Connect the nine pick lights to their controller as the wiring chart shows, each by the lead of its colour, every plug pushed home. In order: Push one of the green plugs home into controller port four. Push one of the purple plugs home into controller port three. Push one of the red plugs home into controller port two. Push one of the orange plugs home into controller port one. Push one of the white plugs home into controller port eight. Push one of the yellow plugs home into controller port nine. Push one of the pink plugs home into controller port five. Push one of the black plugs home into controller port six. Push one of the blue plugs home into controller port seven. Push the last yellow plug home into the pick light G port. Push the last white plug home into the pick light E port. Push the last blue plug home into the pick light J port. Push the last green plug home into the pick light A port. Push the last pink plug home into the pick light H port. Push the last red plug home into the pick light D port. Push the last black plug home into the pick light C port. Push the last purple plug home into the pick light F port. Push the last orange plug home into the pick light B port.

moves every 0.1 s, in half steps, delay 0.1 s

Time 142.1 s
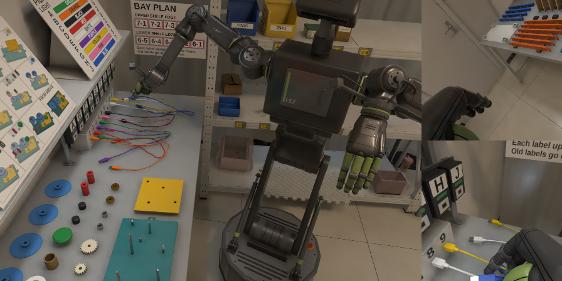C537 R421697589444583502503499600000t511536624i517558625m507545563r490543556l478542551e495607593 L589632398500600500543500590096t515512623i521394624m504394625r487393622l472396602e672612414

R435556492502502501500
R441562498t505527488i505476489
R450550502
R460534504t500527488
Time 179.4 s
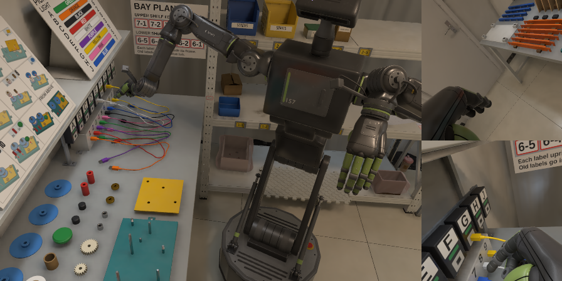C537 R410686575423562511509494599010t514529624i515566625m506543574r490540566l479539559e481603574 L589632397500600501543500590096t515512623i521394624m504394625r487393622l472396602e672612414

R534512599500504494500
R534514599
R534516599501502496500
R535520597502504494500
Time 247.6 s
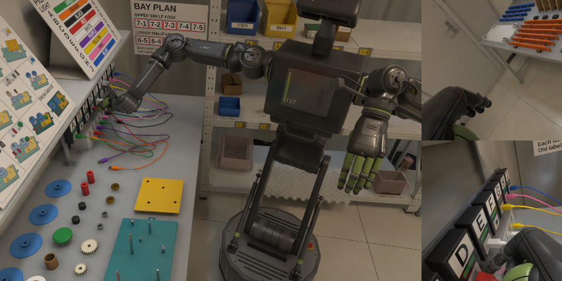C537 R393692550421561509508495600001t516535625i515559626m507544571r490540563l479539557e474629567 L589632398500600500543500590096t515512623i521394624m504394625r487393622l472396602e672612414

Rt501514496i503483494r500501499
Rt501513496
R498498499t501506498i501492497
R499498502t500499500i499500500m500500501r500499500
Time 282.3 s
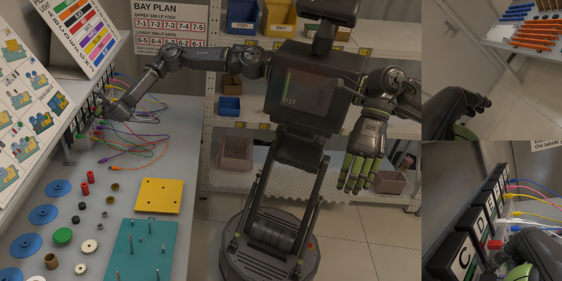C537 R392691535423562511511497599005t514534624i516562626m507545562r490544556l478542551e471635556 L589632397500600501543500590096t515512623i521394624m504394625r487393622l472396602e672612414

R530500501503492503500t500499500
R525498503i499501500m500500501r500499501
hold
Rm500498503r500498502l500498502
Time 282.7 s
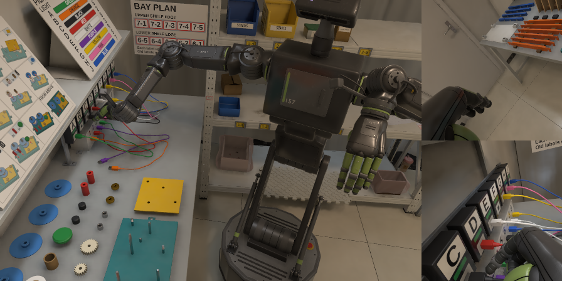C537 R396692535421561509508496600007t514532624i515563626m507545563r490543556l478542551e471633560 L589632398500600500543500590096t515512623i521394624m504394625r487393622l472396602e672612414

Rm500499503r500497504l501497503
Rt500499501m500499507r500499506l500498505
Rm500501505r500499504
Ri500499499m500500503l500500502
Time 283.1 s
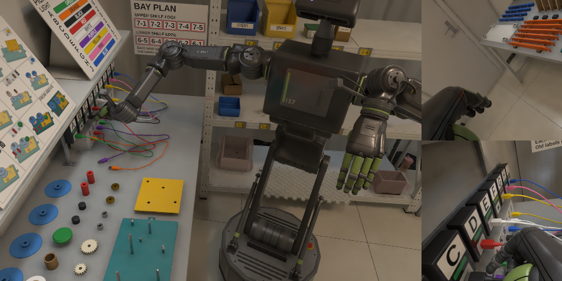C537 R396692535421561509508496600007t514531624i515564626m507543568r490541561l478539555e471633559 L589632397500600500543500590096t515512623i521394624m504394625r487393622l472396602e672612414

R504496501t501500500m500500502r500500502l501500502
R504498501t501506500i501494500m499500505r500500504l501500503
Ri501496500
Rt500505500i500495500
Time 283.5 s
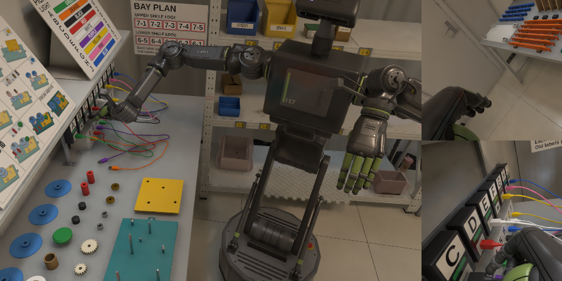C537 R396692535421561509508496600003t515534625i516560626m506544573r490540565l479539559e471633560 L589632398500600500543500590096t515512623i521394624m504394625r487393622l472396602e672612414

Rt500501499i500497499
Rt501513495i502486495m500500498r500500499l500500499
Rt503525489i505475488m500500497r500500497l500500497
Rt503525489i505475488m500500497l501500497
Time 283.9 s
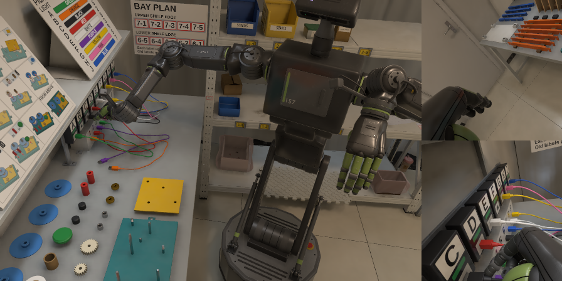C537 R396692535421561509508496600000t514537623i516557625m506544573r490540565l479539559e471633560 L589632398500600500543500590096t515512623i521394624m504394625r487393622l472396602e672612414

Rt503520492i504479491m500500497r500500497
R494496498t503520491i504479490m500500497r500500497l501501498
R486496492t503522491i504477490m500500497r500500497l500500498
R478494489t504523490i505476488m500500497r500500497l500500498
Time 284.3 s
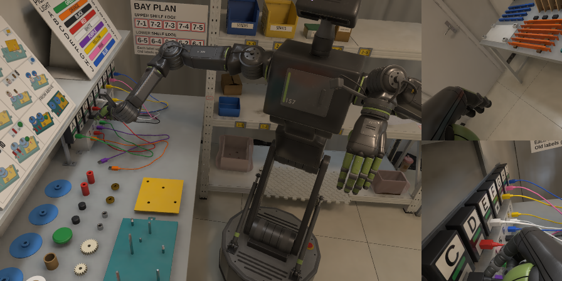C537 R396692535422561509508496600000t514539623i516556625m506544570r490540561l479540555e471634559 L589632398500600500543500590096t515512623i521394624m504394625r487393622l472396602e672612414

R472496489t505524489i505474487m500500497l500501498
R471500491t504524489i505472486m500500497r500501498
Rt505525488i506472486m500500497l500501499
Rt505526488i506471485m500500497r500501498l500501499
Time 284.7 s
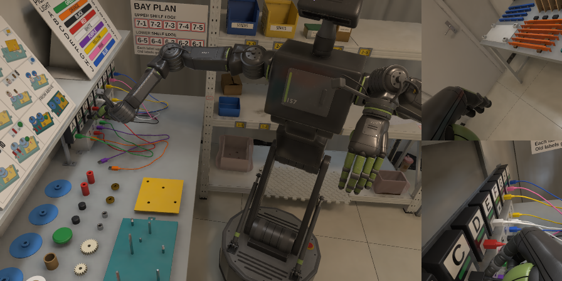C537 R395691534422562510509495599000t514541623i516557625m506545566r490541559l479540553e471635557 L590632398499600500543500590096t515512623i521394624m504394625r487393622l472396602e672612414

Rt505527487i506470484l500501499
Rt505528486i506469483r499501498l500501499
R482500497t505524489i506472486r499501500
R491500501t503510496i503485494m500500502r500500503l500500501
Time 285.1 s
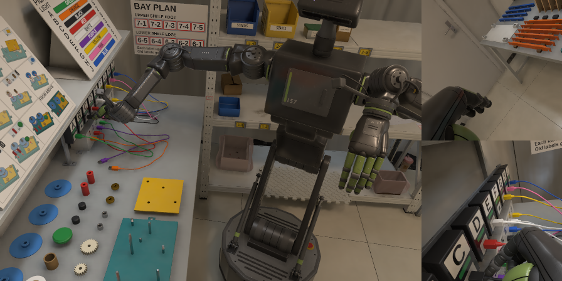C537 R395691534422562510509495599000t514541623i516557625m506545564r490542557l478542552e471635557 L590632398499600500543500590096t515512623i521394624m504394625r487393622l472396602e672612414

R497498503t502494500i500502499m500499508r500497505l501498505
R499498504t501488501i499508500m500499505r500499507l501498507
R503496503t501488502i499509501
R510492502i499508501m500500502r500501503l500499503
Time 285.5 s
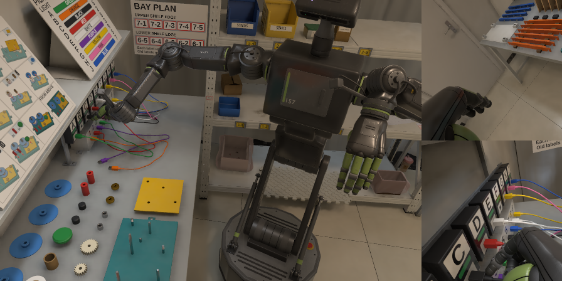C537 R394692534421561509508496600005t515533623i516562625m506544570r490540564l479540558e471634558 L589632397500600501543500590096t515512623i521394624m504394625r487393622l472396602e672612414

R523486501t500498500i499503500r500500502
R534478501i500499500m500500502
R544476498500498500500t500501500m500500502
R552476493500496500500m500500502
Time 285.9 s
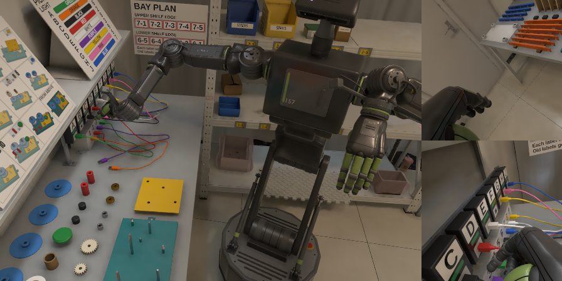C537 R400689534421561508508496600011t515529624i515566625m506544572r490540566l479539559e472632561 L589632398500600500543500590096t515512623i521394624m504394625r487393622l472396602e672612414

R550482487503488499500t500504500i500495500m500500502
R538490480503474497500t500505500i500495500
R528500479504466495500i501494500
R522506476504464495500t500504500i501494500
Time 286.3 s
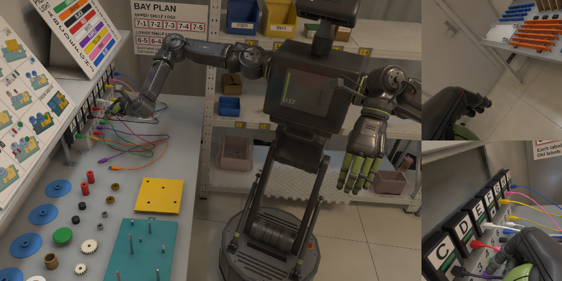C537 R409686530422562498493494600005t515532624i515561626m506543574r490540566l479539559e474629567 L589632397500600501543500590096t515512623i521394624m504394625r487393622l472396602e672612414

R518506481504470495500t500504500i501494500
R510502491t500504500i501494500
R507504492501488498500t500504500i501494500
R512512485503476497500t500504500i500496499
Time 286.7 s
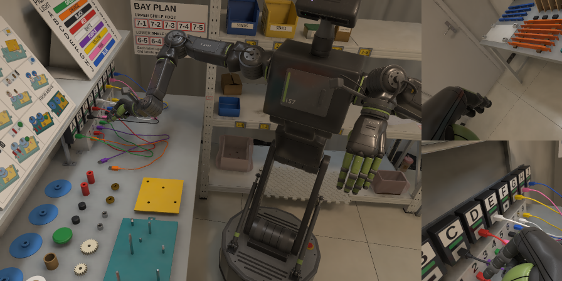C537 R412688526425565487476492597000t515537624i517554626m506543574r490540566l479539559e475627570 L589632398500600500543500590096t515512623i521394624m504394625r487393622l472396602e672612414

R515518482503466497500t500505500
R514520482504464495500t500503500i500499500
R509532478503470497500t500504499
R503554469t500506498i500497499
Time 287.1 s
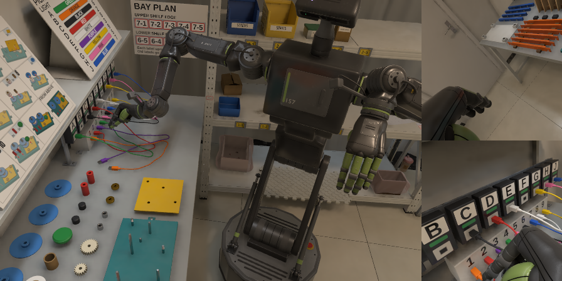C537 R414693521432568471453490588000t515539625i517551626m506543574r490540566l479539559e477624573 L589632398500600500543500590096t515512623i521394624m504394625r487393622l472396602e672612414

R498570463500496500500t501507498i501494498m500500498r500500498l500501498
R493570463t500506498m500500497r500500497
R495562470m500500497r500500497l501500497
R497552475500500500500m500500497r500500497l501500498
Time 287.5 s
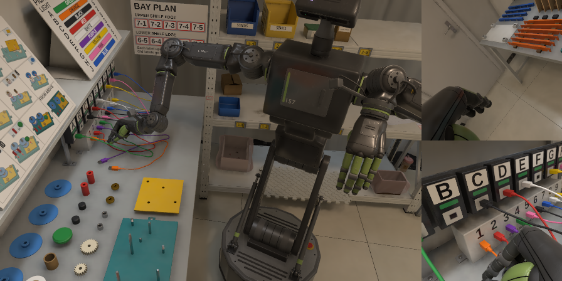C537 R413708513434568469450490586000t515541625i517551626m506544572r490540564l478540558e473632565 L589632397500600501543500590096t515512623i521394624m504394625r487393622l472396602e672612414

R500534485m500500497r500501498l500500498
R502512494i501495498r500501498l500501499
Rt501511497i502486495r500501499
Rt503523491i505475488
